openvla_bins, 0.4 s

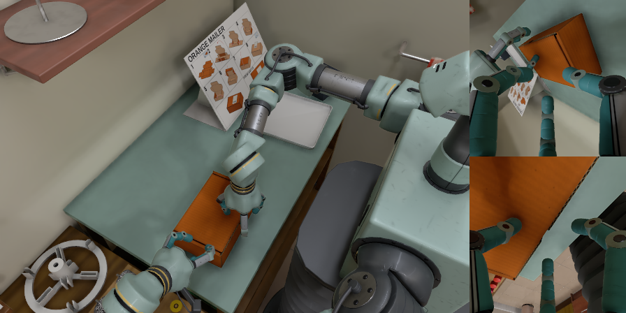R 21 165 962, 1 64 77, 90 33 -29, 70, tips 0 -45 146, 36 21 147, -36 21 147. L -90 217 829, 37 -14 92, -28 93 25, 43, tips 0 30 146, 25 -15 146, -26 -15 147. Base. Camera 933, -1 -64 -76

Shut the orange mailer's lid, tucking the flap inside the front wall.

128 118 118 121 140 118 119 128 129 128 128 128 128 128 128 128 128 128 128 128 128 128 78 128 128 128 128 128 128 128 128 128 128 128 128
